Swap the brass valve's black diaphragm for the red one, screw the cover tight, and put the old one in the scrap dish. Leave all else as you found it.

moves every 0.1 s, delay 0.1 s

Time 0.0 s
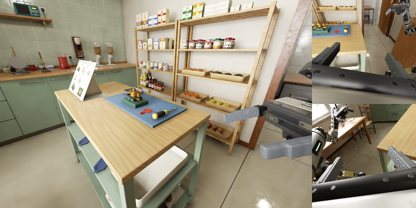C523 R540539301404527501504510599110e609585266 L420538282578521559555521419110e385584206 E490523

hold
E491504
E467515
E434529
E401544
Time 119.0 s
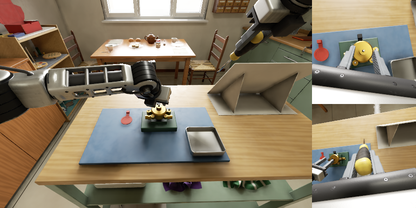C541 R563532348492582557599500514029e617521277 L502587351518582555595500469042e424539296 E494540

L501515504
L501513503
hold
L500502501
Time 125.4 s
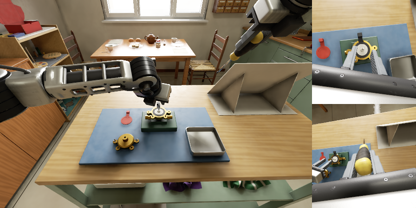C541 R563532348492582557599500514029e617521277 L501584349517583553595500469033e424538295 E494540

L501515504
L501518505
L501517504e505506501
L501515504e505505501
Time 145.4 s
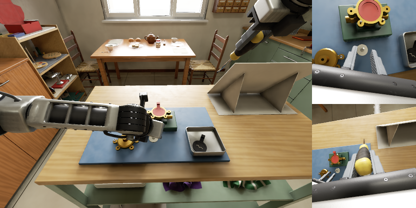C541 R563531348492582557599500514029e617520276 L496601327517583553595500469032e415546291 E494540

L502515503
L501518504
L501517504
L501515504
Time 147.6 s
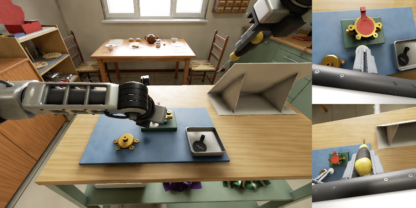C541 R563532348492582557599500514029e617520276 L498588333517583553595500469005e417539293 E494540

L511503543
L509510534e517503505
L505516520
L502518508
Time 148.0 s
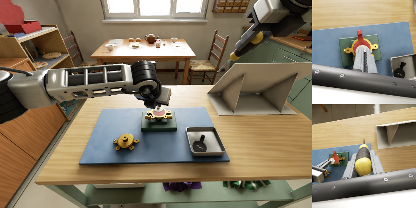C541 R563532348492582557599500514029e617520276 L502588351517583553595500470005e426539296 E494540

L500514501
L500505500
hold
hold
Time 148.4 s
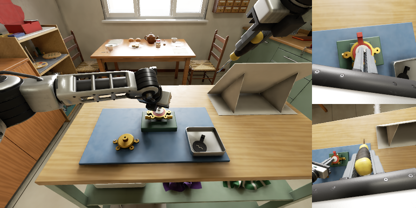C541 R563532348492582557599500514029e617520276 L502592351517583553595500469005e426541296 E494540

L499502500
L499504500
L499505500
L500504500
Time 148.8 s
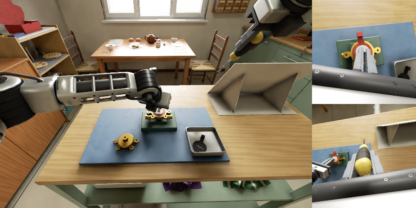C541 R563532348492582557599500514029e617520276 L502594351517583553595500469005e426542296 E494540

L500503500
hold
hold
L500501500500500500520
hold
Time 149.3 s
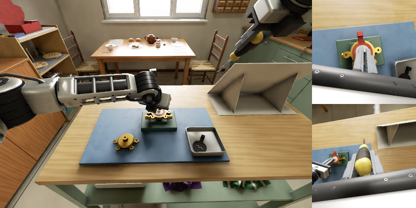C541 R563532348492582557599500514029e617520276 L502594352517583553595500470005e426542296 E494540

hold
hold
L500494500
L500486500
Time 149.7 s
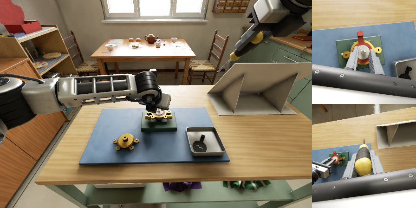C541 R563532348492582557599500514029e617520276 L502594351517583553595500470025e426543296 E494540

L495477496
L487472489500500500503
L477477481500500500507
L466489474
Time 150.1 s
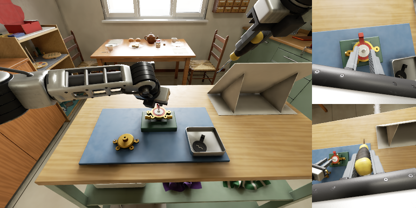C541 R563532348492582557599500514029e617520276 L500586349517583553595500469028e422538295 E494540

L460498469500500500506
L459501467e457498477
L460507468500500500504e457500473
L462516470500500500500e461507471
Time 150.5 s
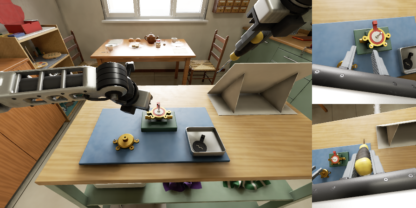C541 R563532348492582557599500514029e617520276 L484582336517583554595500469038e405536287 E494540

L468527474500500500500e469514473
L476538481e480519479
L485538488500500500500e487518485
L491529493
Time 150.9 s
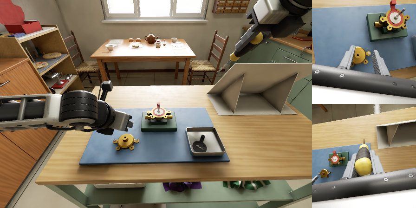C541 R563532348492582557599500514029e617520276 L470594325518582554595500469042e392542276 E494540

L495518496
L498508498
hold
hold
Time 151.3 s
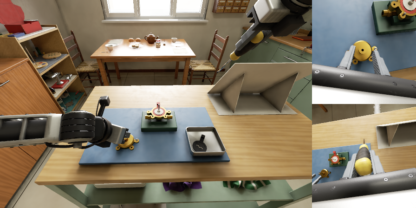C541 R563531348492582557599500514029e617520276 L468602323518582554595500469042e390546273 E494540

L501507502
L501514504
L501518505
L502517505
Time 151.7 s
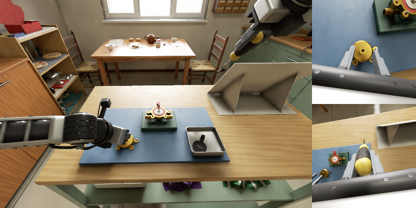C541 R563531348492582557599500514029e617520276 L468605324517582554595500469042e390548273 E494540

L502515504501500500500
L501513503
L500507502
L500502500
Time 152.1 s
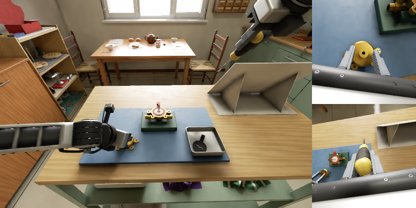C541 R563531348492582557599500514029e617520276 L469612326518582555595500469042e392552273 E494540

L500500500
L500500500500500500460
L500500500500500500460
L500500500500500500479
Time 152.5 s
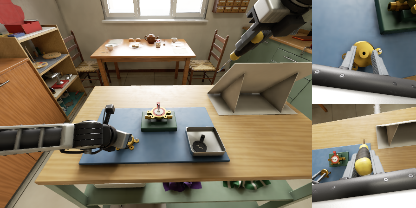C541 R563531348492582557599500514029e617520276 L469612326518582555595500469021e392552273 E494540

hold
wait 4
L500493500
L500486500e499489502
L500475501
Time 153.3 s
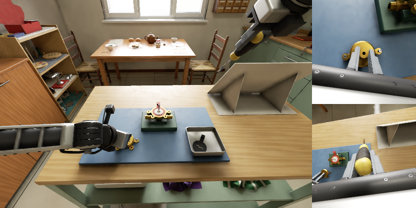C541 R563531348492582557599500514029e617520276 L468612326518582555595500469020e392552273 E494540

L500465500
L500456500
L501452501
L506452504e504473507
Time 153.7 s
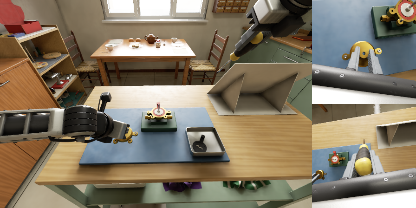C541 R563532348492582557599500514029e617520276 L468595326518582555595500469020e390542274 E494540

L513455509
L524466518
L533479525
L538491529
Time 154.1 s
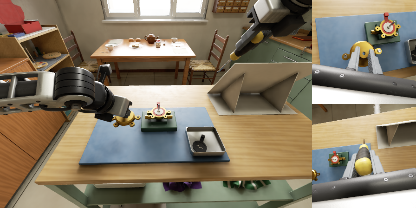C541 R563531348492582557599500514029e617520276 L474579330518582555595500469020e395534280 E494540

L540497530
L540499530501501500500e540497522
L539500529
L534503525
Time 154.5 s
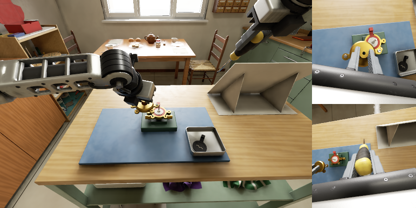C541 R563531348492582557599500514029e617520276 L493577345518582554595500469020e417532293 E494540

L527509520
L515514512
L505516505
L500511501
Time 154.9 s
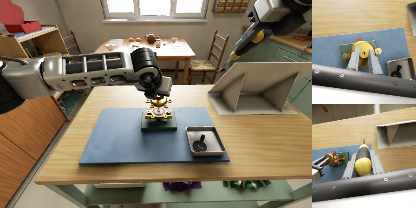C541 R563531348492582557599500514029e617520276 L502580352518582554595500469020e425534296 E494540

hold
hold
L500504500
L499508500500501499500
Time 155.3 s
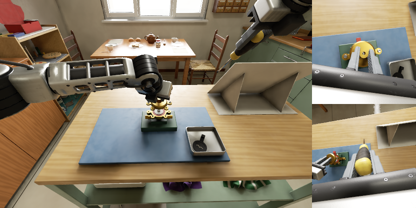C541 R563531348492582557599500514029e617520276 L503583352518582555595500468020e426536296 E494540

L499510500
L499510499500500500500
L500512499
L501513500
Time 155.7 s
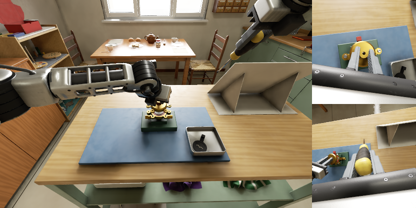C541 R563531348492582557599500514029e617520276 L502588352519582555595500468020e425539296 E494540

L500511500
L500508500
L500506500
L500506500
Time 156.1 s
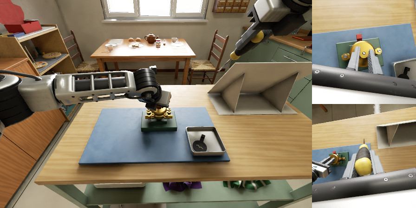C541 R563531348492582557599500514029e617520276 L503592352519582554595500468020e425541296 E494540

hold
L500501500
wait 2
L500501500500500500518
hold
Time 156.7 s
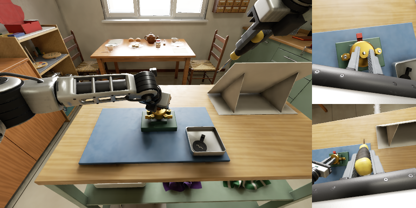C541 R563531348492582557599500514029e617520276 L503594353519582555595500468020e426542296 E494540

hold
hold
L500496499
L500487498
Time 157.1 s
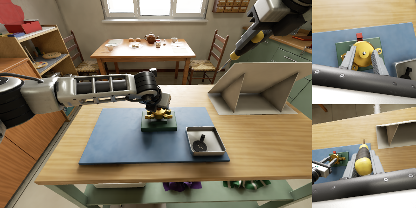C541 R563531348492582557599500514029e617520276 L503593352519582555595500468038e426542296 E494540

L496476496
L490466495500502499500
R497501500499495497500 L480466493502505498503e473481492
R492503500498487491500 L466476492503508498500
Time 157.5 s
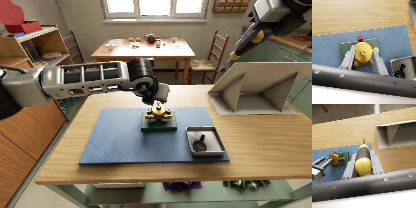C541 R563531348492582557599499515029e617520276 L500582351521581555594499466038e422538295 E494540

R485505501497477484500 L456484491504511497503
R480507502496468479500 L454486491504512496500
R478508502496463477500 L454487491505511496503
R478508502496461478500 L455486491506511497500
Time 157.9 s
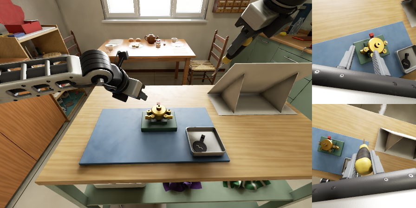C541 R556534348493586550583477551029e613519281 L481575346533576556587498451046e402535285 E494540

R478508502495460479500e483491516 L456487491506511497500
R478508502495459480500 L457487492506510497500
R478507502495459481500 L463489493505508497500
R478508502495458482500 L473492495504506498500
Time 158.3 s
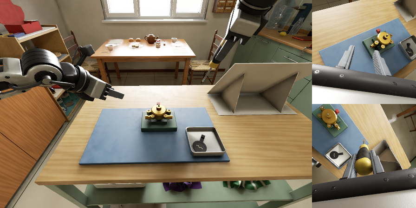C541 R547538349494592539529464589029e606515288 L462569342545569557579499439045e384536267 E494540

R478508503495458483500 L484495497502504499503
R478508502495457484500 L493498499
R478508502494457486500
R479508502494457487500
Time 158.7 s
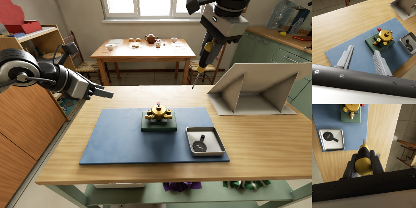C541 R537541350496596529461472588029e597514296 L456568341549567556576500435048e379536259 E494540

R478508502494456488500
R478507502494455490500
R478507502494455491500
R478508502494456492500
